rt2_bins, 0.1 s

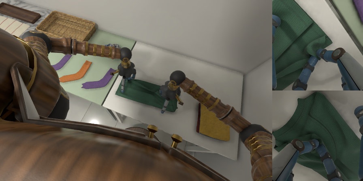R 488 -55 39, 0 0 -100, -7 100 0, 0, tips 0 -10 179, 116 0 177, 1 9 179, -124 0 174. L 532 272 33, 0 0 -100, -7 100 0, 0, tips 0 10 179, 116 0 177, 0 -10 178, -116 0 177. Base. Camera 92 24 915, 38 15 -91, 37 -93 0

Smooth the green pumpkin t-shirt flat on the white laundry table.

0 128 128 128 128 128 128 255 128 128 128 128 128 128 128 128 128 128 128 128 128 128 128 128 128 128 255 128 128 128 128 128 128 128 128 128 128 128 128 128 128 128
